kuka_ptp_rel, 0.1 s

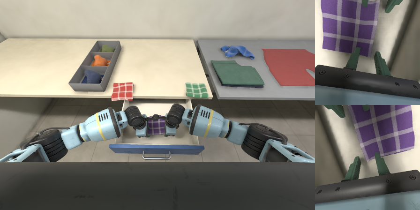R joints 68 22 -79 88 53 -73 -26, 441 -51 703, 2 16 -99, 100 1 3, 37. L joints 65 25 -76 91 53 -69 -28, 436 57 703, 4 -24 -97, -100 -1 -4, 37. Torso joints 448. Base. Head 0 54. Camera 163 0 1352, 59 0 -81, 0 -100 0

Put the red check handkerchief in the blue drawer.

R: PTP_REL {A1 0.77, A2 0.61, A3 0.42, A4 2.09, A5 -0.14, A6 -1.20, A7 0.99}
R: GRIP(38.6)
L: PTP_REL {A1 1.02, A2 0.66, A3 0.01, A4 2.12, A5 -0.04, A6 -0.95, A7 1.23}
L: GRIP(38.2)
